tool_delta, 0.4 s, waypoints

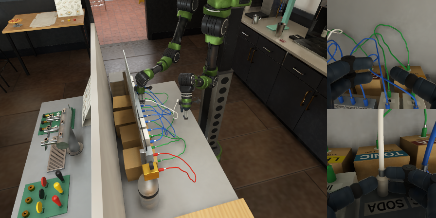R -186 993 1205, -5 99 -16, 30 -14 -95, 10, tips 0 -13 126, 12 13 130, -12 15 131. L 108 878 941, -4 98 18, 6 18 -98, 23, tips 0 20 130, 12 -19 130, -12 -19 131. Base. Camera 1229, -1 66 75, 100 2 0

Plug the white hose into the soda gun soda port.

R497500501500500500514t500492503i500508501m500504500 L500500500500500500499t500500500i500500500m500500500 B500500500
